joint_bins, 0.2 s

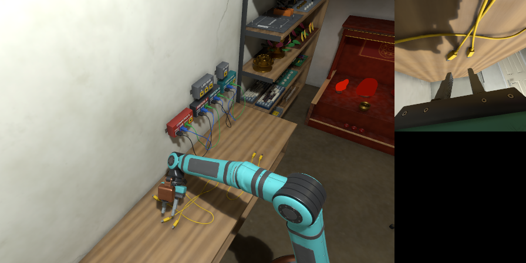R joints -2 16 101 46 89 -125, 702 189 68, -33 71 -62, -90 -43 0, 36. Camera 213 449 1037, 52 -51 -68, -73 -68 -6

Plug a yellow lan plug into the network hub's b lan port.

129 124 132 134 119 133 62
